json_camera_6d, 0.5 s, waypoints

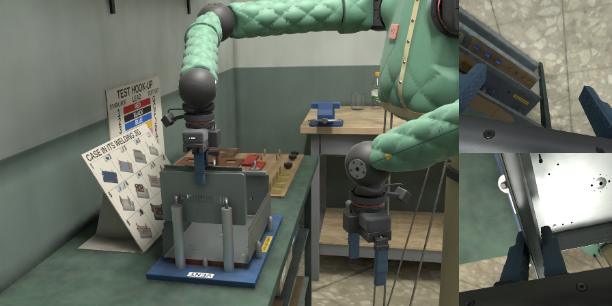R -63 58 1215, 3 97 24, 25 -24 94, 15. L 272 223 1047, 4 97 24, 18 23 -96, 110. Base. Camera 583, -4 -97 -24
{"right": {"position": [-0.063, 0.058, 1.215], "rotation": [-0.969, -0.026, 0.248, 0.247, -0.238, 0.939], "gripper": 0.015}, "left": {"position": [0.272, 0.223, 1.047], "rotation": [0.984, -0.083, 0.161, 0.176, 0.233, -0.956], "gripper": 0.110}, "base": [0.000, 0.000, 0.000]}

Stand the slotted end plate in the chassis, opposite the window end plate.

{"right": {"position": [-0.064, 0.065, 1.214], "rotation": [-0.968, -0.026, 0.248, 0.247, -0.237, 0.940], "gripper": 0.000}, "left": {"position": [0.272, 0.223, 1.047], "rotation": [0.984, -0.082, 0.161, 0.176, 0.232, -0.957], "gripper": 0.110}, "base": [0.000, 0.000, 0.000]}
